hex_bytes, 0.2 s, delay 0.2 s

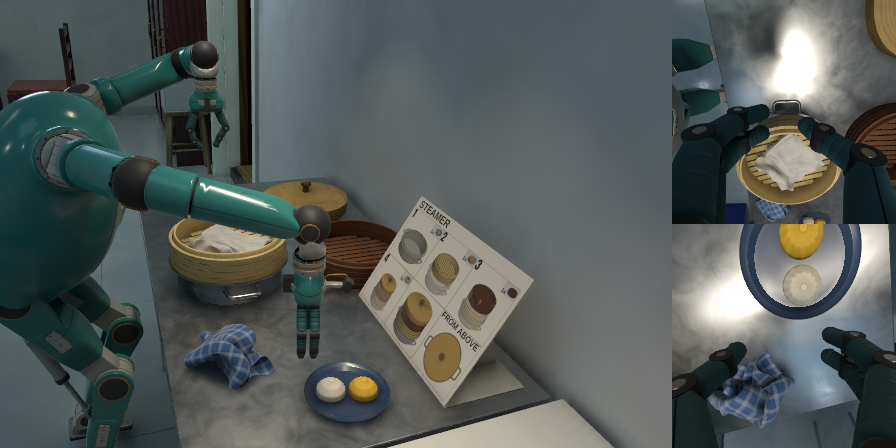R -20 643 873, 1 100 -1, 7 -1 -100, 72, tips 0 -45 145, 12 44 147, -12 44 146. L -331 460 1494, 0 100 0, 96 0 28, 27, tips 0 22 145, 12 -22 146, -12 -21 147. Base. Camera 764, 2 42 91, 100 -6 0

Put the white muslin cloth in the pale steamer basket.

8008008008008008006D3800800800800800800800800800800800800800800800C9F80080080080080080080080080088B7067FF
